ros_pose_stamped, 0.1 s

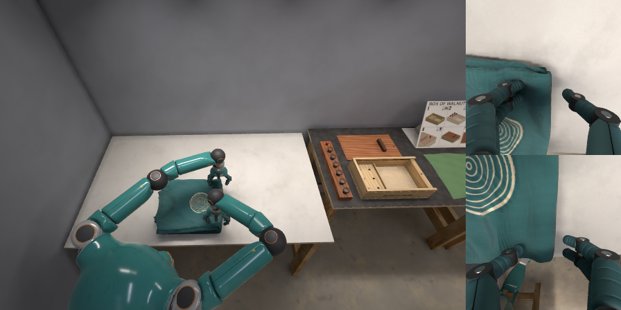R 437 -109 95, 0 4 -100, 47 -88 -3, 61, tips 0 -39 145, 12 39 146, -12 38 146. L 639 -8 93, -1 1 -100, 47 -88 -2, 60, tips 0 39 145, 12 -38 147, -12 -38 147. Base. Camera 17 -420 1201, 58 30 -76, 46 -89 -1
right_pose: {position: {x: 0.4367, y: -0.1085, z: 0.0953}, orientation: {x: -0.971, y: -0.240, z: -0.002, w: 0.018}}
right_gripper: {position: 0.0606}
right_thumb: {thumb_x: 0.0000, thumb_y: -0.0392, thumb_z: 0.1452}
right_index: {index_x: 0.0115, index_y: 0.0386, index_z: 0.1463}
right_middle: {middle_x: -0.0115, middle_y: 0.0385, middle_z: 0.1461}
left_pose: {position: {x: 0.6388, y: -0.0075, z: 0.0930}, orientation: {x: -0.971, y: -0.240, z: 0.004, w: 0.008}}
left_gripper: {position: 0.0600}
left_thumb: {thumb_x: 0.0000, thumb_y: 0.0390, thumb_z: 0.1453}
left_index: {index_x: 0.0115, index_y: -0.0383, index_z: 0.1466}
left_middle: {middle_x: -0.0115, middle_y: -0.0380, middle_z: 0.1467}
base: {forward: 0.0000, left: 0.0000, turn_left: 0.000}

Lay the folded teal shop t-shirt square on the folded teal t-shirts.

right_pose: {position: {x: 0.4372, y: -0.1106, z: 0.1034}, orientation: {x: -0.971, y: -0.240, z: -0.008, w: 0.010}}
right_gripper: {position: 0.0607}
right_thumb: {thumb_x: 0.0000, thumb_y: -0.0392, thumb_z: 0.1451}
right_index: {index_x: 0.0115, index_y: 0.0382, index_z: 0.1462}
right_middle: {middle_x: -0.0115, middle_y: 0.0389, middle_z: 0.1460}
left_pose: {position: {x: 0.6404, y: -0.0100, z: 0.1005}, orientation: {x: -0.971, y: -0.241, z: 0.001, w: -0.002}}
left_gripper: {position: 0.0598}
left_thumb: {thumb_x: 0.0000, thumb_y: 0.0392, thumb_z: 0.1451}
left_index: {index_x: 0.0115, index_y: -0.0386, index_z: 0.1466}
left_middle: {middle_x: -0.0115, middle_y: -0.0378, middle_z: 0.1468}
base: {forward: -0.0001, left: -0.0002, turn_left: 0.000}
